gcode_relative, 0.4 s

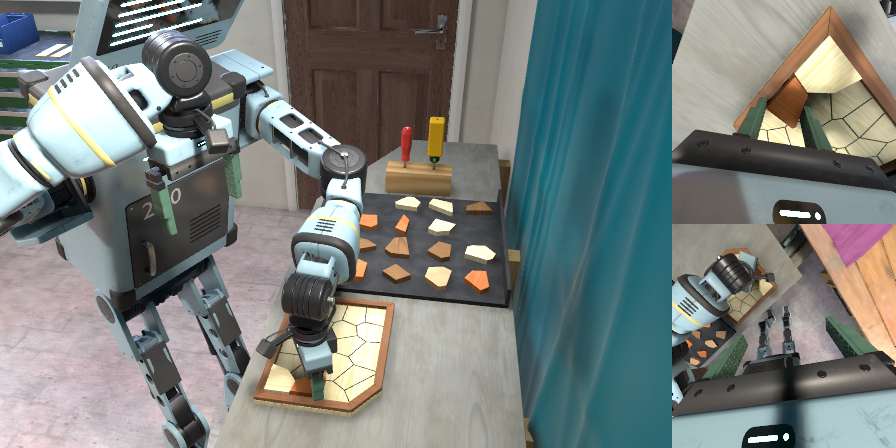R 399 -167 447, 0 0 -100, 0 -100 0, 110. L 487 -57 39, 1 -1 -100, -84 55 -1, 47. Base. Camera 998 -584 877, -54 64 -55, 78 63 -3

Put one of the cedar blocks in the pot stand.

T2 G91 G1 X0.7 Y-1.0 Z-1.8 A0.0 B0.0 C0.0 S42.1
